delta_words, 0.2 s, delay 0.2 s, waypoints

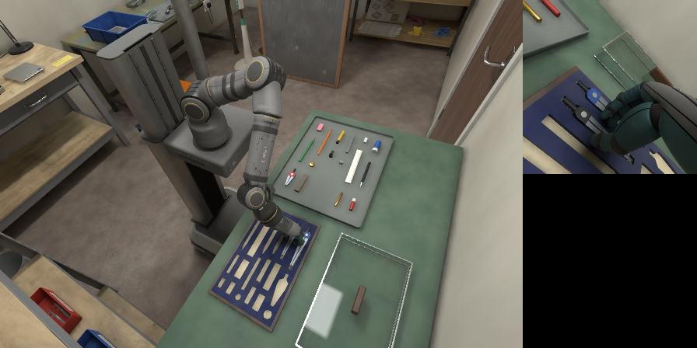R 11 771 345, 1 100 3, 87 0 -50, 22, tips 13 22 105, 18 56 105, 4 56 105. Base. Camera 799, -8 79 61, 99 11 0

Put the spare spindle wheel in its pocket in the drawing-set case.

R up 10 tipaway 0 open 1t500500500i500501501m500500501 B500500500
